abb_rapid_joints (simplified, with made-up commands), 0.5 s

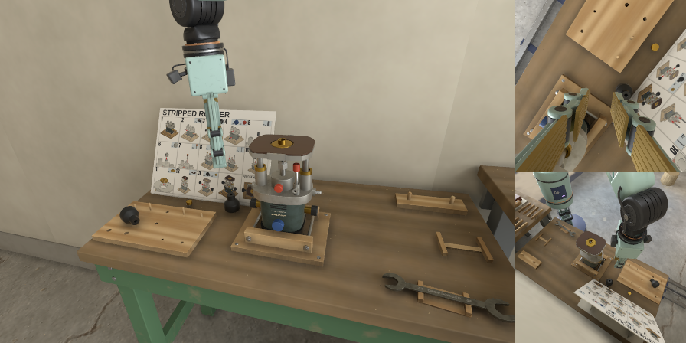R joints -5 55 66 0 60 -55, 1002 85 979, -3 0 -100, 87 -50 -2, 37. Torso joints 161. Base. Camera 397 441 1276, 70 -55 -45, -64 -76 -6
MoveAbsJ [-5.0,55.2,66.2,0.2,60.1,-55.4], v10, fine, tool0;
g_MoveTo 36.6;
Set_torso [161.4];
Set_base [0.0,0.0,0.0];

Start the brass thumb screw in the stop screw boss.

MoveAbsJ [-5.5,61.4,61.9,0.2,59.4,-69.4], v200, fine, tool0;
Set_base [-0.1,-0.1,0.0];
